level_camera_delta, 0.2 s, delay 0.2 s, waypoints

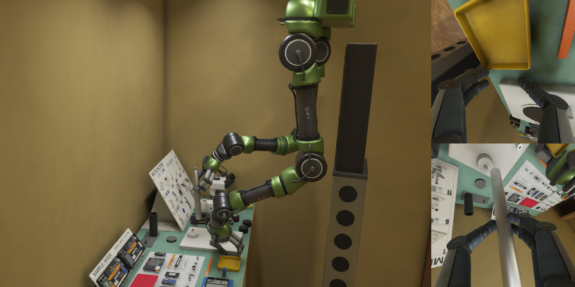R -61 577 1595, -48 75 -45, 51 -18 -84, 15, tips 0 -17 143, 12 15 145, -12 15 147. L 83 783 1451, 45 88 17, -82 32 48, 48, tips 0 33 145, 12 -32 147, -12 -32 147. Base. Camera 1591, 1 23 97, 100 -3 0

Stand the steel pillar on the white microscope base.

R496512499506491507486t500529485i500475488m500466481 L500500500500500500501t500502500i500500500m500500500 B501500500
